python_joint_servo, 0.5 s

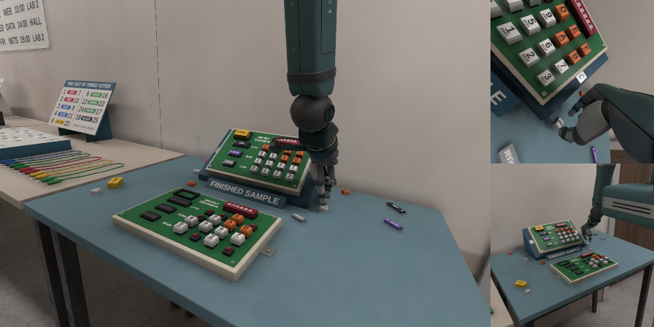R joints 14 75 90 -24 -20, 628 -139 39, 1 -22 -98, 100 4 0, 15, tips 16 26 124, 15 68 126, 6 43 74. Torso joints 842. Base. Camera 63 -249 272, 82 50 -29, 53 -85 5
arm.servo_j([0.245, 1.310, 1.566, -0.414, -0.355])
arm.gripper.move(0.015)
arm.move_thumb(0.016, 0.026, 0.124)
arm.move_index(0.015, 0.068, 0.126)
arm.move_middle(0.006, 0.043, 0.074)
torso.move(0.842)
base.move(0.000, 0.000, 0.000)

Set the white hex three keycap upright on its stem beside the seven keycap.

arm.servo_j([0.244, 1.373, 1.509, -0.421, -0.349])
arm.move_thumb(0.015, 0.026, 0.124)
arm.move_index(0.015, 0.068, 0.125)
arm.move_middle(0.006, 0.044, 0.075)
